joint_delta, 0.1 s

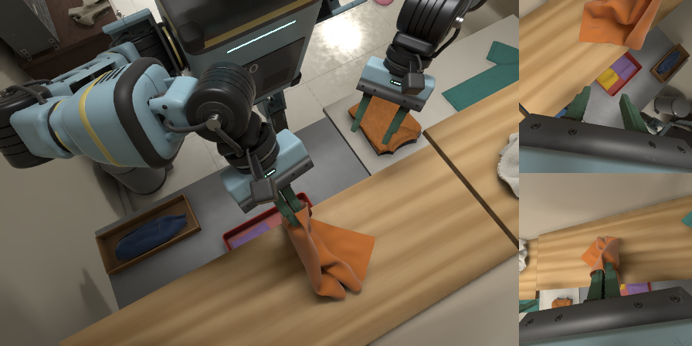R joints 143 39 -98 99 98 -77 60, 516 -155 574, 57 16 -81, 8 -99 -14, 2. L joints 151 34 -114 109 124 -56 10, 433 65 506, 28 -41 -87, -82 -57 0, 50. Torso joints 499. Base. Camera 610 -234 1045, -35 13 -93, 47 88 -6

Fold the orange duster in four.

R500500500500500500500501 B500500500
